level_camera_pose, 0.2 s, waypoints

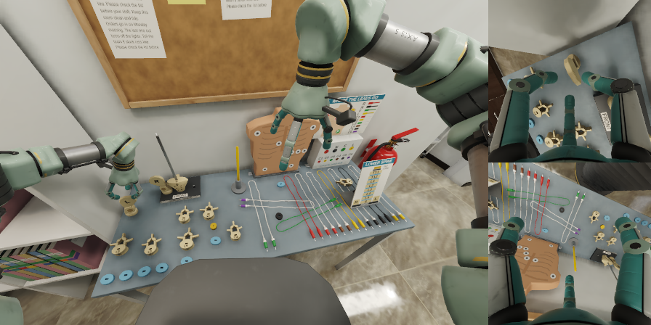R 126 250 325, 0 100 0, -100 0 -2, 142, tips 0 -82 147, 71 41 147, -71 41 147. L -475 544 389, -35 93 -12, -32 0 95, 44, tips 0 30 146, 26 -15 146, -26 -15 146. Base. Camera 1470, 0 69 72, 100 0 0
R532563331500600500400500498142t500500500i500500500m500500500 L381636347465593488468500595044t500500500i500500500m500500500 B500500500

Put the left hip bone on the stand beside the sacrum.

L377648346465593488467499594044t500499500 B500500501
